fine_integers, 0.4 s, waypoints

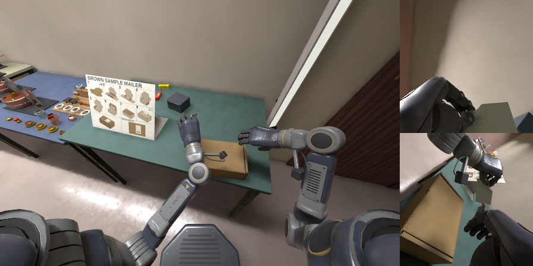R 432 -209 936, 42 -1 -91, 30 94 14, 65, tips 15 7 124, 21 87 125, 4 87 126, -13 87 121, -27 88 110. L 528 50 982, 86 32 -39, -41 0 -91, 0, tips 15 -41 123, 23 -51 126, 4 -53 124, -13 -46 121, -27 -49 109. Base. Head 0 49. Camera 111 0 1381, 66 0 -75, 0 -100 0
43175,-20922,93616,4603,26711,936,6503,1484,674,12419,2079,8660,12509,435,8692,12554,-1273,8713,12115,-2724,8803,10957,52783,4997,98246,-15888,12853,-6927,0,1515,-4144,12333,2271,-5137,12562,431,-5265,12423,-1261,-4585,12056,-2730,-4934,10868,0,0,0,-5,8499

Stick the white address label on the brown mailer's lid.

43127,-20993,93623,4601,26710,956,6442,1493,748,12389,2072,8609,12591,438,8709,12556,-1270,8717,12111,-2725,9012,10921,52783,4797,98246,-15885,12849,-6912,0,1686,-5525,11792,2044,-4022,12089,427,-4836,12212,-1244,-4592,12027,-2725,-4931,10869,-4921,-10300,931,-28,8494
